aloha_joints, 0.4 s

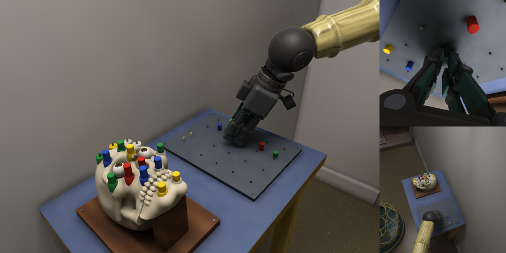R joints 118 56 61 129 -94 -54 31, 642 -148 33, 31 29 -91, -67 74 0, 10. Torso joints 461. Camera 240 244 414, 71 -46 -54, -57 -82 -5
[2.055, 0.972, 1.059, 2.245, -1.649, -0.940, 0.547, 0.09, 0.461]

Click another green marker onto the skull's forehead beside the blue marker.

[2.082, 0.948, 1.096, 2.238, -1.597, -0.970, 0.555, 0.00, 0.461]
